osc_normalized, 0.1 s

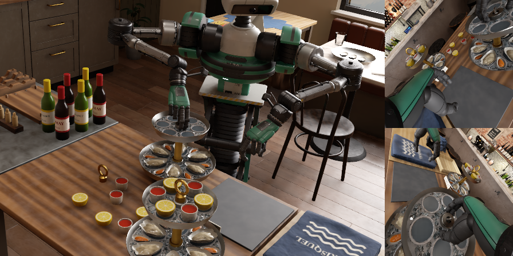R 430 -136 233, 2 0 -100, 92 39 1, 50, tips 15 14 124, 24 79 125, 6 80 126, -10 41 61, -22 40 54. L 542 144 220, -1 1 -100, -65 76 1, 50, tips 15 -14 125, 24 -79 125, 6 -79 125, -10 -40 66, -21 -39 60. Base. Camera 2010 170 1061, -87 -15 -46, -21 97 9

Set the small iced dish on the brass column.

[0.001, 0.000, 0.012, 0.000, 0.000, 0.000, -0.06, 0.000, 0.000, 0.000, 0.000, 0.000, 0.000, 0.000, 0.000, 0.000, 0.000, 0.000, 0.000, 0.000, 0.000, 0.000, 0.000, 0.000, 0.000, 0.000, 0.000, 0.000, -0.06, 0.000, 0.000, 0.000, 0.000, 0.000, 0.000, 0.000, 0.000, 0.000, 0.000, 0.000, 0.000, 0.000, 0.000, 0.000, 0.000, 0.000, 0.000]
